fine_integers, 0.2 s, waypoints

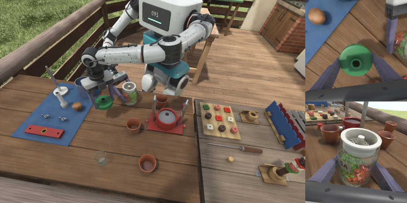R 407 79 47, 0 91 -42, 100 0 0, 88. L 574 72 115, 1 0 -100, -100 6 -1, 85. Base. Camera 764 568 670, -51 -44 -74, -70 71 6
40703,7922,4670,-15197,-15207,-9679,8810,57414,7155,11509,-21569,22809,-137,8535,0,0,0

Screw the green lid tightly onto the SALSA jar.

40662,7973,4670,-15189,-15198,-9701,7436,55087,7460,15605,-21054,23358,27,7055,-1,2,2
